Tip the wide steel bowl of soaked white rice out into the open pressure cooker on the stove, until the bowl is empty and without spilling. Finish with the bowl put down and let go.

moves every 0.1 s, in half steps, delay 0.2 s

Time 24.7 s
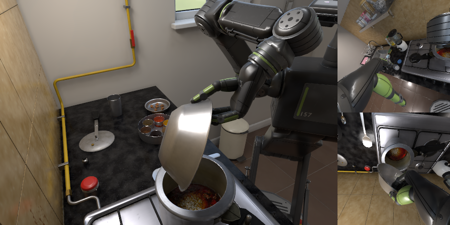C533 R513557343402518506516594471000t515542623i520556624m504554623r488557621l472560609e533526415 L603527338500600500533500594096t515512623i521394624m504394625r487393622l472396602e680514360

hold
hold
hold
hold
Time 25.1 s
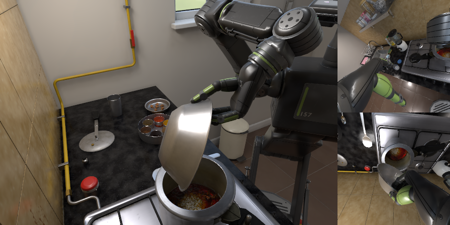C533 R513557343402518506516594471000t515542623i520556624m504554623r488557621l472560609e533526415 L603527338500600500533500594096t515512623i521394624m504394625r487393622l472396602e680514360

hold
Rt502525488i500485494m500495498
hold
hold
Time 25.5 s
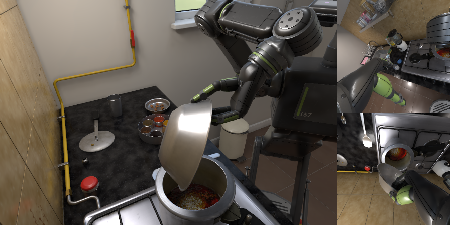C533 R513557343402518506516594471000t515542623i520556624m504554623r488557621l472560609e533526415 L603527338500600500533500594096t515512623i521394624m504394625r487393622l472396602e680514360

hold
hold
hold
hold
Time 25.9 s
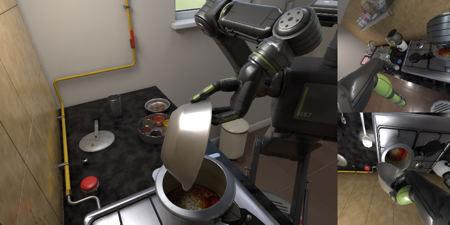C533 R513557343402518506516594471000t515541623i522555624m504554624r488557621l472560609e533526415 L603527338500600500533500594096t515512623i521394624m504394625r487393622l472396602e680514360

hold
hold
hold
hold
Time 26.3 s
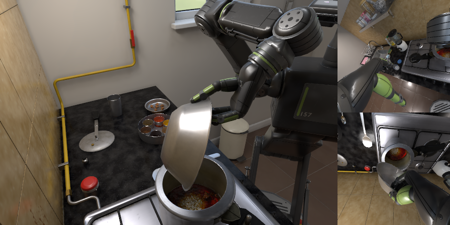C533 R513557343402518506516594471000t515541623i522555624m504554624r488557621l472560609e533526415 L603527338500600500533500594096t515512623i521394624m504394625r487393622l472396602e680514360

hold
hold
hold
hold
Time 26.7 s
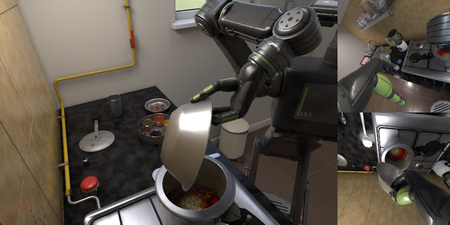C533 R513557343402518506516594471000t515541623i522555624m504554624r488557621l472560609e533526415 L603527338500600500533500594096t515512623i521394624m504394625r487393622l472396602e680514360

hold
hold
Rt502527486
hold
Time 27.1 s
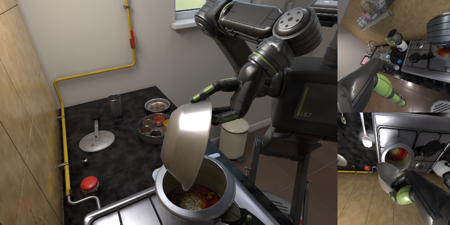C533 R513557343402518506516594471000t515541623i522555624m504554624r488557621l472560609e533526415 L603527338500600500533500594096t515512623i521394624m504394625r487393622l472396602e680514360

R502498503498500501500
R499498506494500499500
R491496508490500495500
R483496514482500490500
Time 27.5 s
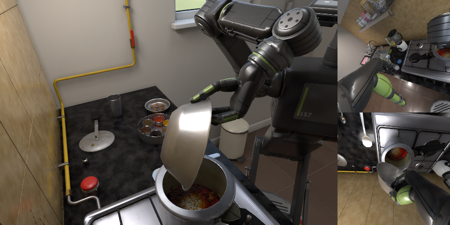C533 R513557343402518506516594470000t515541623i522555624m504554624r488557621l472560609e533526415 L603527338500600500533500594096t515512623i521394624m504394625r487393622l472396602e680514360

R474500519474502486500
R466504522466502481500
R462506522461502477500
R461508521458502475500
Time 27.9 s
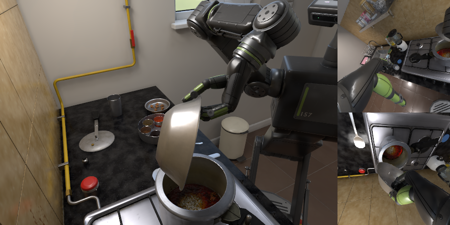C533 R508558346404528504524586455000t515541623i522555624m504554624r488557621l472560609e527529422 L603527338499600500533500594096t515512623i521394624m504394625r487393622l472396602e680514360

R461512518455504474500
R462516515453504476500e449582557
R463520512453506476500
R463522512453508476500
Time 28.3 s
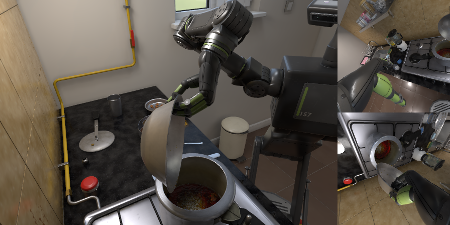C533 R498561350411546494537561430000t515541623i522555624m504554624r488557621l472560609e517541436 L603527338500600500533500594096t515512623i521394624m504394625r487393622l472396602e680514360

R465524513454508477500
R467528515454510477500
R465532516457514478500
R466534517457516478500
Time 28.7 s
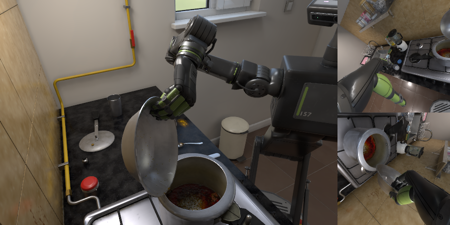C533 R490567352419556482540530414000t515541623i522555625m504554624r488557621l472561609e508561447 L603527338500600500533500594096t515512623i521394624m504394625r487393622l472396602e680514360

R468536523457518478500
R468538528457520478500
R470542531458522479500
R472544537460524478500e531624515
